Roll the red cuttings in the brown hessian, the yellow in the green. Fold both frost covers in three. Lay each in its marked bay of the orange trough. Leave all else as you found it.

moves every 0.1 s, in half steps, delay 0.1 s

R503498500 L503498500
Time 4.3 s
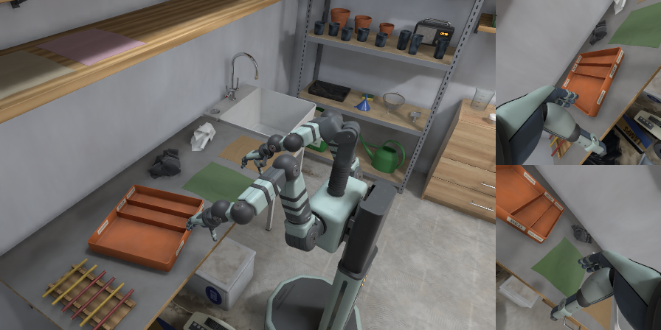C539 R513735534501600501419500559081t513490603i518589604m503590605r489590602e592679550 L471734447500600500581500441081t513510603i518411604m503410605r489410602e539676467

B504500497
B514501490
B527503480
B538504471
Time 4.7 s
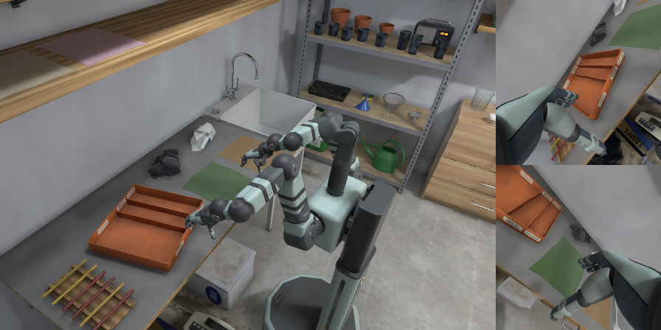C539 R512735537500600501420500560081t513490603i518589604m503590605r489590602e590679551 L468733450500600500580500440081t513510603i518411604m503411605r489410602e537676469

B546504465
B551503462
B551503462
B546503466
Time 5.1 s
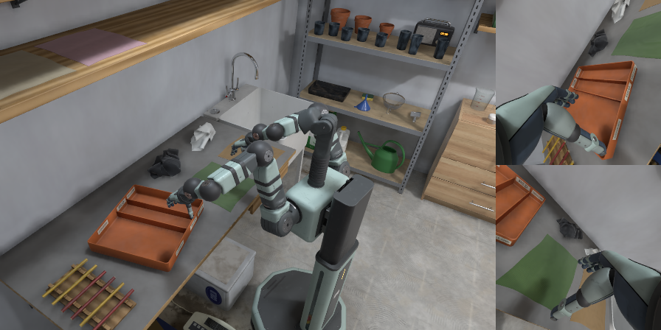C539 R499736558501600501427500568081t513490603i518589604m503590605r489590602e580679563 L446734477500600500573499431081t513510603i518411604m503410605r489410602e519676486

B537503472
B527502479
B514502489
hold
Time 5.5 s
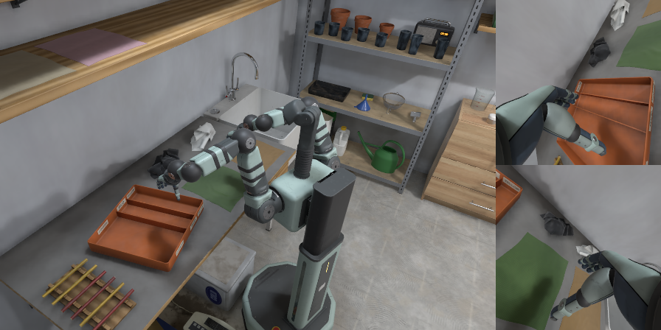C539 R492736575501600500433500574081t513490603i518589604m503590605r489590602e573679574 L433734498500600499567499426081t513510603i518411604m503410605r489410602e505676502

R507498496
hold
hold
hold
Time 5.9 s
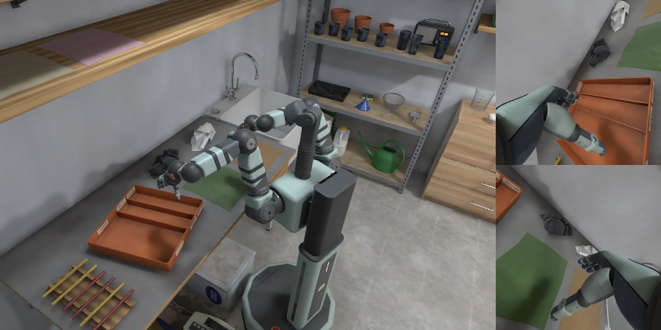C539 R493735573501600501433500574081t513490603i518589604m503590605r489590602e573679574 L434733496500600500567500426081t513510603i518411604m503410605r489410602e504676503

hold
hold
hold
hold
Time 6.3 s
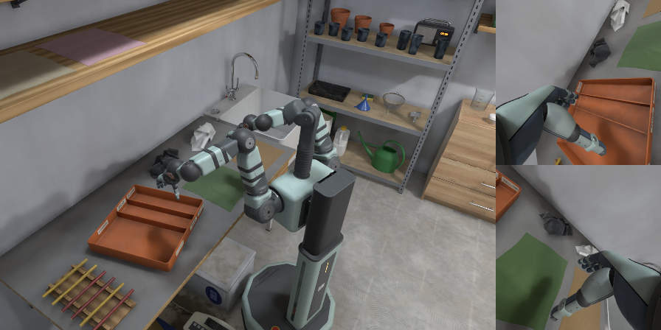C539 R492736574501600500433500574081t513490603i518589604m503590605r489590602e572679574 L433734498500600500567500426081t513510603i518411604m503410605r489410602e504676503

R504498501 L503498497
R511500509 L496500484499498501500t500497501i500501501m500501500r500502500
R522500514 L491500467497496506500t500491502i500505501m500503500r500504500
R536498520 L485500447497492508500t500498501i500503501r500503500
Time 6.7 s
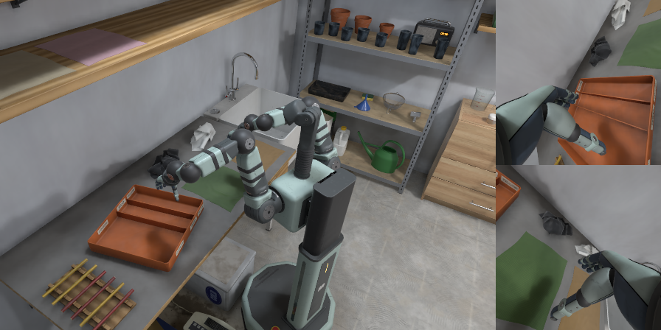C539 R494736575501600500433500574081t513490603i518589604m503590605r489590602e573679575 L432734495499600499568500427081t513509604i518412605m503411605r489411602e504676502

R546498528 L481502435496490510500t500494501i500503501m500503500r500504500
R550498532 L477508425494490511500t500484502i500508501m500506500r500504500
R550498535 L474512422493490513500t500498500i500499499m500503500r500503500
R552500536 L472516419494490511500t500500499i500500499m500505500r500504500
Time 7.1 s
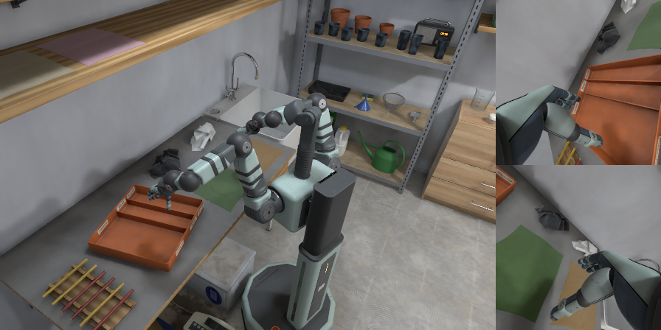C539 R503735581501600500433500574081t513490603i518589604m503590605r489590602e581678582 L427736480492600495573503431066t513497606i518421607m503416605r490416602e500676497

R556500538 L472518419494490511500t500504498i500499498m500505500r500505500
R559498538 L473520415494490511500t500500499i500503499m500505500r500505500
R560498539499500501500 L473522415494490511500t500497500i500504500m500505500r500505500e462516461
R560498539 L473528418494490511500t500495500i500506500m500505500r500505500e450526465
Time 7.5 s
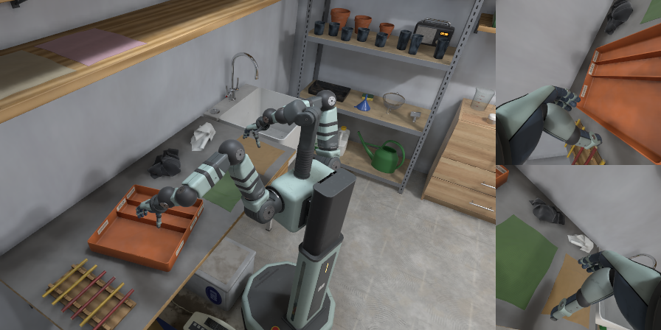C539 R515735590500600500433500574081t513490603i518589604m503590605r489590602e593678589 L420740462485598491577506437066t513500604i518421605m503421605r490421602e494678488

R559498541 L472530419496490510500t500495500i500504500m500501500r500506500e453528460
R559498541 L470532418497490508500t500483500i500510501m500504500r500505500e463528447
R562498541 L473534418497492508500t500499500i500502500r500502500e467530443
R563500539 L473536418497492508500t500499500i500504500m500505500r500504500e461538448
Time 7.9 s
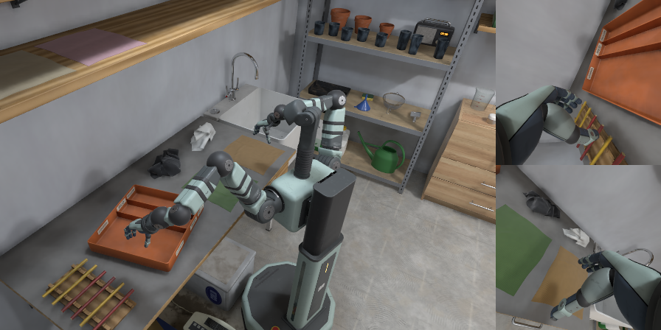C539 R529735600500600500433500574081t513490603i518589604m503590605r489590602e609682598 L412749442479597487581510443048t513488605i517430606m504426605r490428602e483685475

R564500541 L473538420497492508500t500500499i500503500m500505500r500505500e464542446
R563500542 L473542423497494506500t500497500i500505500m500505500r500505500e465548444
R560498542 L473544423497494506500t500496500i500505500m500505500r500505500e468554442
R559498541 L474550425497494506500t500496500i500504500m500505500e473558440
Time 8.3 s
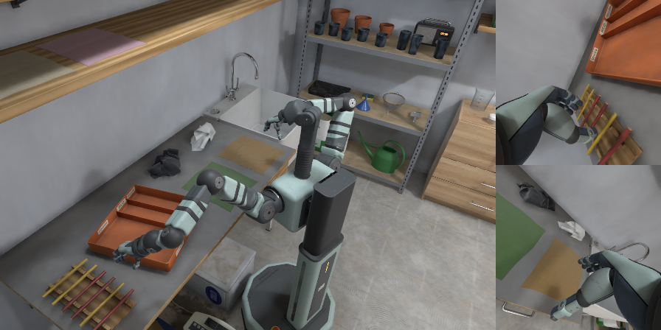C539 R540735607500600500433500574081t513490603i518589604m503590605r489590602e620687602 L406757427476596484583512446044t513489604i517433606m504431605r490432602e477692466

R559500538 L476556429499494504500t500493499i500504499m500502499r500504500e474564444
R556498535 L478556435499496504500t501481496i500511498m500505499e477570447
R543500530 L482552445499496504500t500499500i500502500m500502500e481568452
R522500517 L491532467t500497500i500502500e491542473
